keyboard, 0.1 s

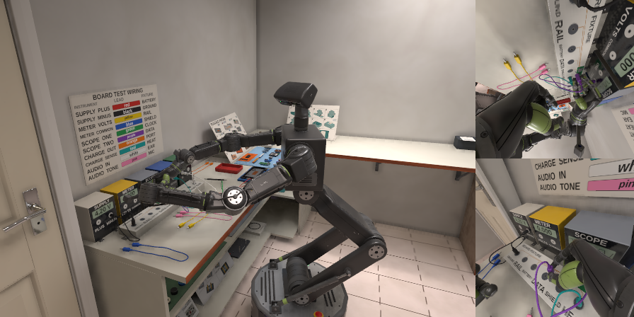R -370 577 1227, -4 71 -70, -100 2 7, 1, tips 14 35 124, 16 58 126, 7 45 64, -10 43 57, -22 41 52. L -305 501 1155, 0 -20 98, -24 -95 -19, 12, tips 15 -28 124, 15 -65 125, 6 -44 74, -10 -40 66, -22 -39 60. Base. Camera 665, -1 32 95, 100 2 0

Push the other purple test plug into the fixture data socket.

R> a1 f2 s5 k1 x1 ring -1 0 -1
